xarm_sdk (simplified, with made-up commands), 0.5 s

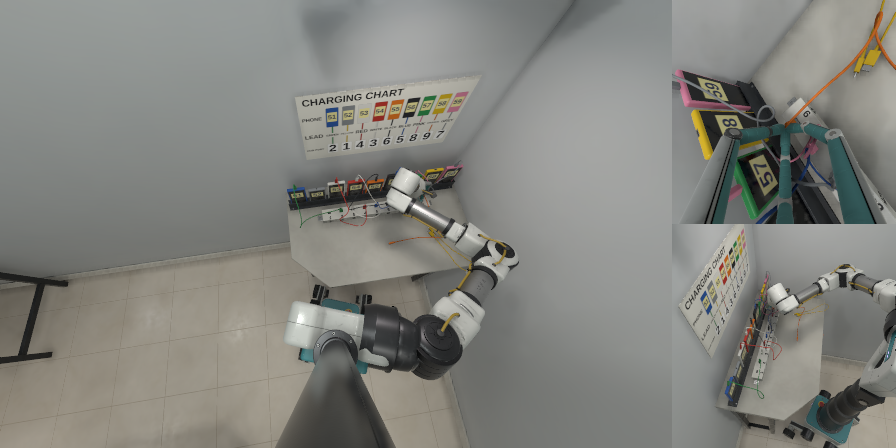R 631 -265 85, 36 -43 -83, -51 66 -56, 0, tips 0 -3 200, 5 5 200, -2 4 200. Base. Camera 38 4 1078, 35 8 -93, 20 -98 0
arm.set_servo_cartesian([631.3, -265.3, 84.6, -145.9, 1.2, -141.6])
arm.set_gripper_position(0)
arm.move_thumb(0.0, -3.3, 200.0)
arm.move_index(5.0, 4.6, 200.5)
arm.move_middle(-2.5, 4.1, 200.1)
base.move(0.0, 0.0, 0.0)

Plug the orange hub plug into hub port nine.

arm.set_servo_cartesian([630.5, -269.8, 83.2, -151.5, 1.7, -142.7])
arm.set_gripper_position(115)
arm.move_thumb(0.0, 14.7, 192.4)
arm.move_index(-16.5, -9.4, 189.6)
arm.move_middle(17.6, -10.0, 190.0)
base.move(-0.2, 0.0, 0.0)
